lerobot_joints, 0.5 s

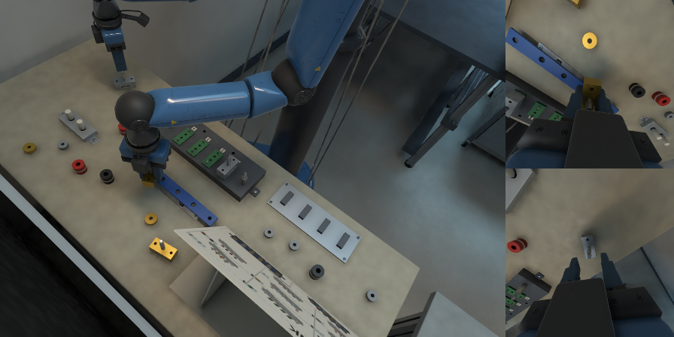R joints -4 2 95 0 -97 3, 446 -188 898, 0 0 -100, 3 -100 0, 41. L joints -2 0 94 0 -94 62, 439 205 883, 0 0 -100, 87 -49 1, 28. Torso joints 817. Base. Camera 444 647 1588, -29 -46 -84, -93 36 13
{"right_j1.pos": -4.4, "right_j2.pos": 1.7, "right_j3.pos": 95.3, "right_j4.pos": -0.1, "right_j5.pos": -97.1, "right_j6.pos": 2.8, "right_grip.pos": 44, "left_j1.pos": -1.7, "left_j2.pos": 0.1, "left_j3.pos": 94.3, "left_j4.pos": 0.1, "left_j5.pos": -94.1, "left_j6.pos": 62.5, "left_grip.pos": 29, "t1.pos": 817.5, "forward.pos": 0.0, "left.pos": 0.0, "turn_left.pos": 0.0}

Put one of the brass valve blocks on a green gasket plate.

{"right_j1.pos": -4.4, "right_j2.pos": 1.6, "right_j3.pos": 95.4, "right_j4.pos": -0.2, "right_j5.pos": -97.1, "right_j6.pos": 2.8, "right_grip.pos": 44, "left_j1.pos": -14.6, "left_j2.pos": -13.8, "left_j3.pos": 110.6, "left_j4.pos": 0.3, "left_j5.pos": -97.0, "left_j6.pos": 53.3, "left_grip.pos": 18, "t1.pos": 817.6, "forward.pos": 0.0, "left.pos": 0.0, "turn_left.pos": 0.0}
